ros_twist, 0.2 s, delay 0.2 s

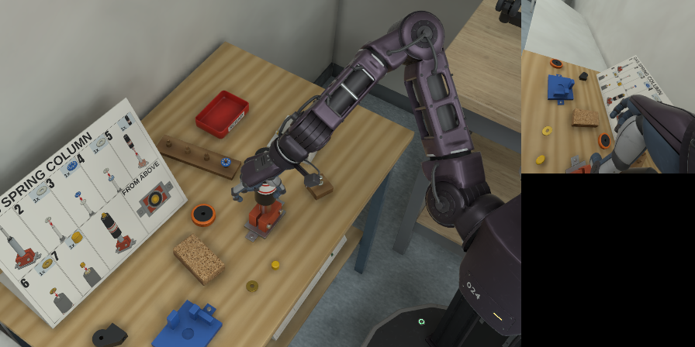R 359 -407 229, 1 0 -100, 90 -44 0, 41, tips 13 3 98, 13 76 98, 5 36 62, -8 34 55, -18 32 50. Base. Camera 752 194 1283, -33 -50 -80, -83 55 0

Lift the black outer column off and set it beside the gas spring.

twist: {linear: {x: -0.112, y: -0.116, z: 0.065}, angular: {x: 0.00, y: 0.03, z: 0.25}}
gripper: {position: 0.041}
thumb: {thumb_x: 0.000, thumb_y: 0.000, thumb_z: 0.000}
index: {index_x: 0.000, index_y: 0.000, index_z: 0.000}
middle: {middle_x: 0.000, middle_y: 0.000, middle_z: 0.000}
ring: {ring_x: 0.000, ring_y: 0.000, ring_z: 0.000}
little: {little_x: 0.000, little_y: 0.000, little_z: 0.000}
cmd_vel: {linear: {x: 0.000, y: 0.000}, angular: {z: 0.00}}
